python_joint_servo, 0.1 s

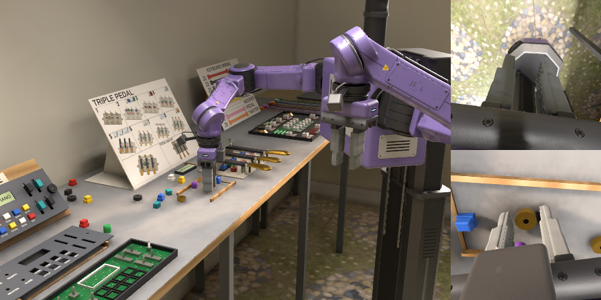R joints 87 37 81 101 56 97 58, 486 -113 19, 0 0 -100, 39 92 0, 34. L joints 100 103 113 123 1 -163 -44, 309 441 264, 0 0 -100, 61 -79 0, 27. Torso joints 688. Base. Camera 736 1379 597, -19 -94 -30, -98 20 0
right.servo_j([1.519, 0.646, 1.422, 1.764, 0.985, 1.686, 1.015])
right.gripper.move(0.034)
left.servo_j([1.745, 1.795, 1.966, 2.148, 0.018, -2.852, -0.774])
left.gripper.move(0.027)
torso.move(0.688)
base.move(0.000, 0.000, 0.000)

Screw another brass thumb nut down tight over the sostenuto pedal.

right.servo_j([1.512, 0.645, 1.420, 1.763, 0.981, 1.677, 1.018])
